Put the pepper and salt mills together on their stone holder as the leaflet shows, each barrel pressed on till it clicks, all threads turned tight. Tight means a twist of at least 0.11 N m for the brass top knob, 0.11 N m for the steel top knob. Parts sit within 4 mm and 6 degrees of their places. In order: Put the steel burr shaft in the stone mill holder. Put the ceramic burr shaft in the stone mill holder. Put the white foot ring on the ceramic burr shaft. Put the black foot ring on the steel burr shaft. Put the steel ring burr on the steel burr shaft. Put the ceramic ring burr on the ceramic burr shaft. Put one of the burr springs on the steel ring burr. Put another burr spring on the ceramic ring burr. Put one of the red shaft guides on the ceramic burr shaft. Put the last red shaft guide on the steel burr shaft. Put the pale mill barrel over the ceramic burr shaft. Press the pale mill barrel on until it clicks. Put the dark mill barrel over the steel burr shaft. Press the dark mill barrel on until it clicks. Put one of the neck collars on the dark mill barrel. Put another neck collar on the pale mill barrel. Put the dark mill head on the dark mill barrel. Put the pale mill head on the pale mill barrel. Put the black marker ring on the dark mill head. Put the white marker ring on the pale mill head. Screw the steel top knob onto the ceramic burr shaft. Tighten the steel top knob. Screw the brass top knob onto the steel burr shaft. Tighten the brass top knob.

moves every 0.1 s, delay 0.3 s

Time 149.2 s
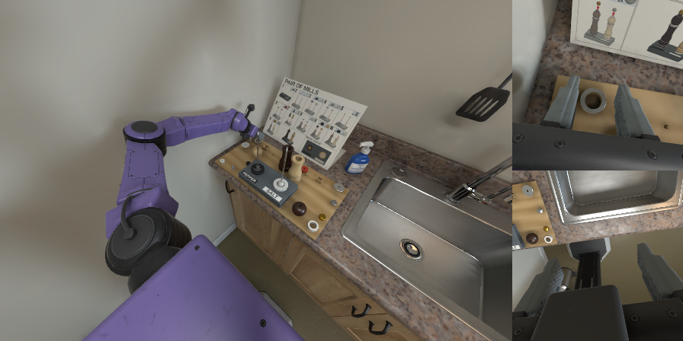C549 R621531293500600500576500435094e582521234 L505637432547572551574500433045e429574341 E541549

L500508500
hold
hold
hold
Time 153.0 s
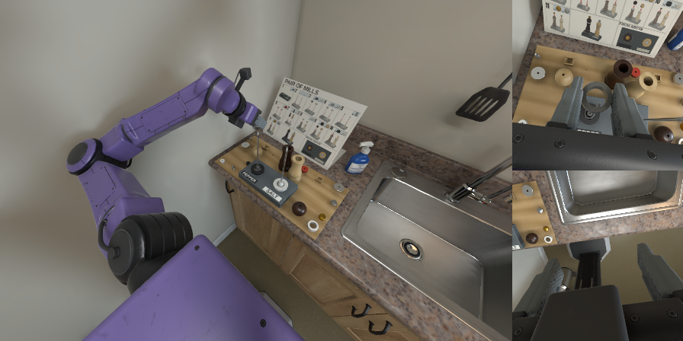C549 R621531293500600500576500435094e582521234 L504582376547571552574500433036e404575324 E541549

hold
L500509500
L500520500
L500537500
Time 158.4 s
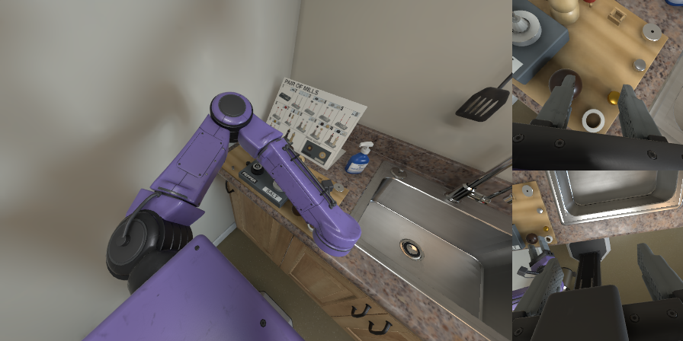C549 R621532293500600500576500435094e582521234 L552630319516572568597500477054e492556337 E541549

L499500500
hold
L500501499
L500509500
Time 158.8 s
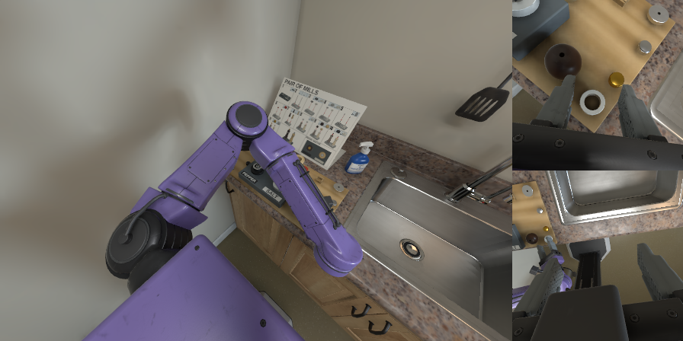C549 R621532293500600500576500435094e582521234 L552634316515572568598500479054e495558336 E541549

L500518500
L499524500
L500524500
L500520500
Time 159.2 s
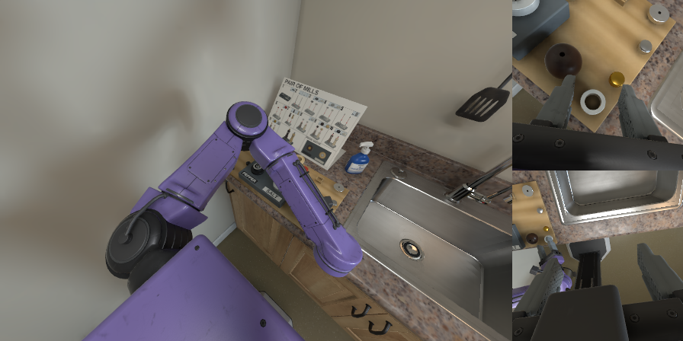C549 R621532293500600500576500435094e582521234 L552635316515572568598500479054e495559336 E541549

L500515500
hold
L499504499
hold
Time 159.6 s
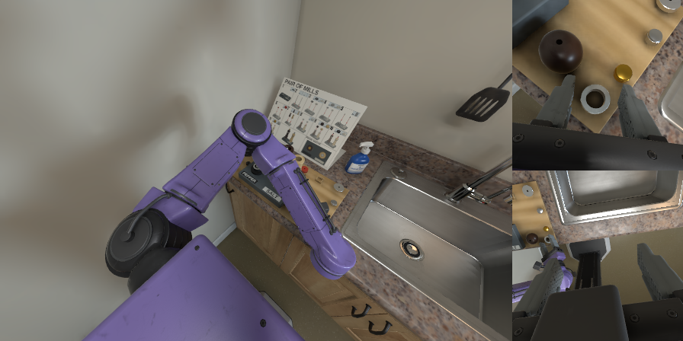C549 R621532293500600500576500435094e582521234 L552643315515572568598500479054e497563335 E541549

hold
L500500500
hold
L500500500500500501460
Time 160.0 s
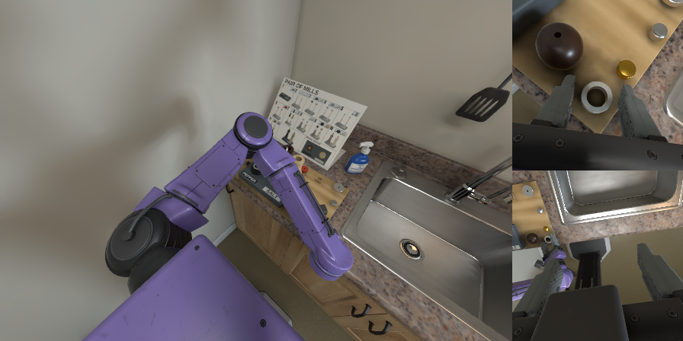C549 R621532293500600500576500435094e582521234 L552644315515572568598500479054e498564335 E541549

L500500500500500501460
L500500500500500500460
L500500500500500500490
L499491502500500500490
L498476505500500500490
L495458509
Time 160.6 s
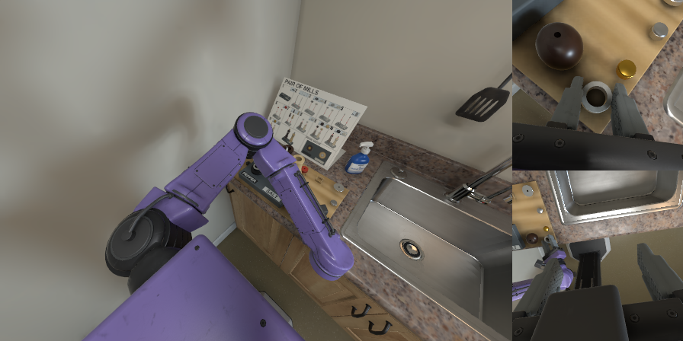C549 R621532293500600500576500435094e582521234 L552644315515572568598500479036e498564335 E541549

L492446514
L488439517
L484437521
L481438523
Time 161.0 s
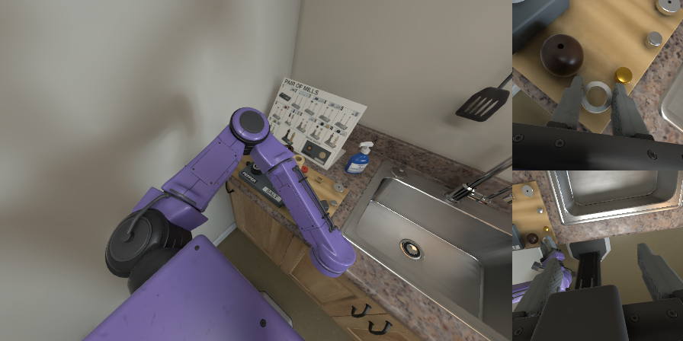C549 R621532293500600500576500435094e582521234 L551636317515572568598500478036e492557337 E541549

L478439526500499500500
L477441527
L475442529
L475443531
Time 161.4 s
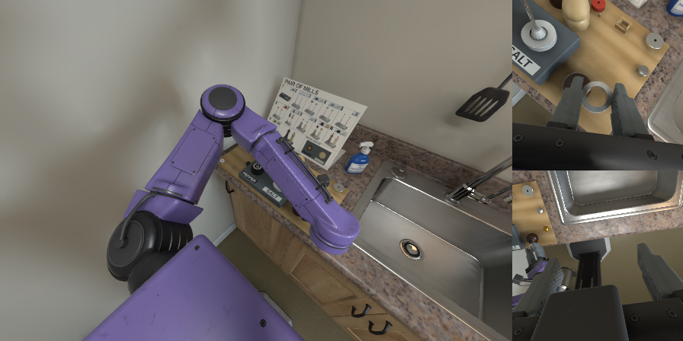C549 R621532293500600500576500435094e582521234 L546616324515572568598500478036e476546340 E541549

L474445533
L474449537500500501500
L474454542500501501500
L475467545
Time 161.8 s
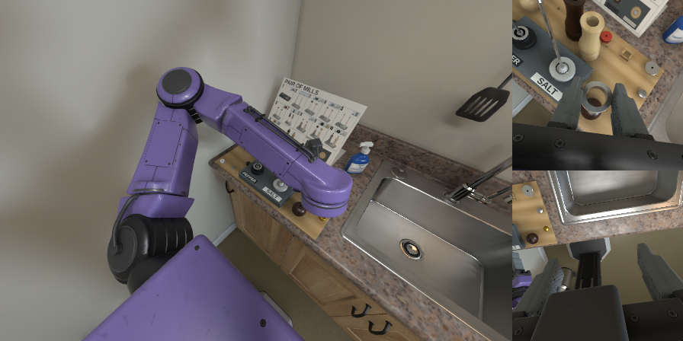C549 R621532293500600500576500435094e582521234 L538596334515572568598499479036e457541340 E541549

L478485545
L484499536
L491504522501499500500
hold
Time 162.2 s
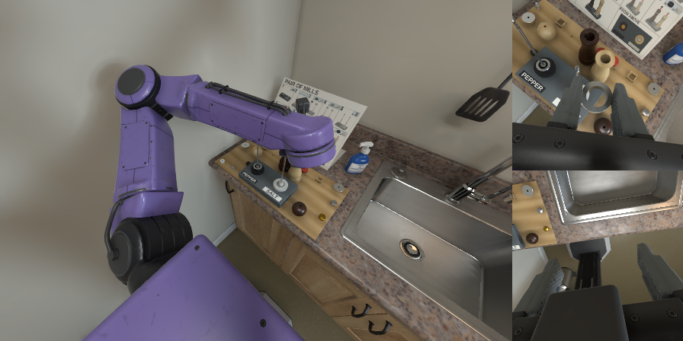C549 R621532293500600500576500435094e582521234 L529582347515573567597500478036e440543338 E541549

hold
hold
hold
L500509500
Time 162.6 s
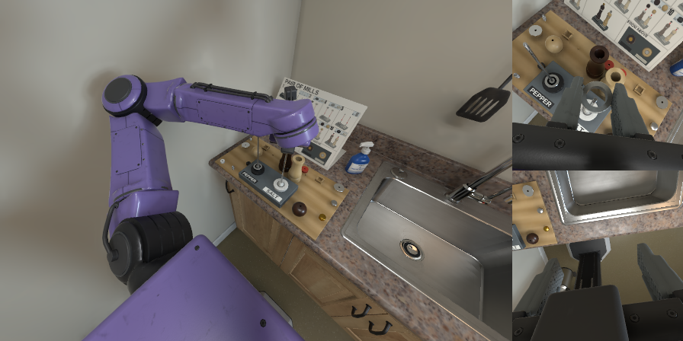C549 R621532293500600500576500435094e582521233 L526583355515572568598500478036e437545338 E541549

L500520500
L500538500
L500550500
L500559499
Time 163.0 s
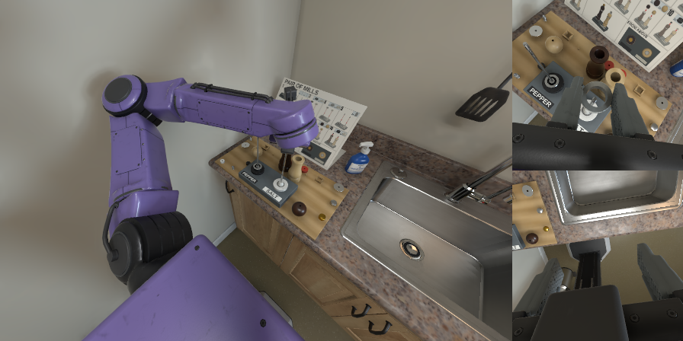C549 R621532293500600500576500435094e582521234 L526584355515572568598500479036e437546339 E541549

L500563499
L500564499e508526511
L499564499e510526510
L499559499
